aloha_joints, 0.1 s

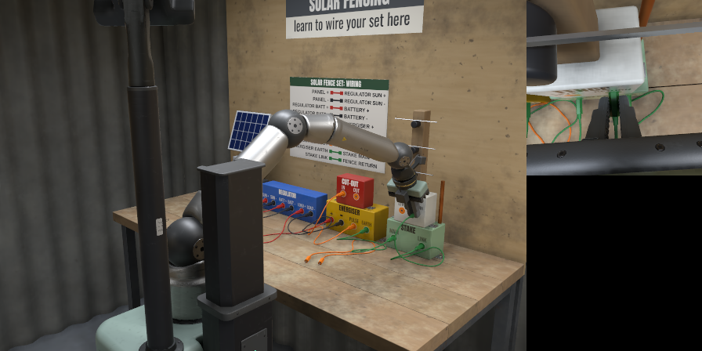R joints 91 48 -24 67 36 44 -35, -111 -732 150, 1 -48 -88, -100 -1 0, 12. Torso joints 485. Base. Camera -844 588 630, 71 -66 -24, -68 -73 -1
[1.584, 0.834, -0.417, 1.178, 0.628, 0.761, -0.611, 0.10, 0.485, 0.000, 0.000, 0.000]

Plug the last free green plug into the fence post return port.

[1.585, 0.820, -0.408, 1.205, 0.638, 0.732, -0.628, 0.00, 0.485, 0.000, 0.000, 0.000]
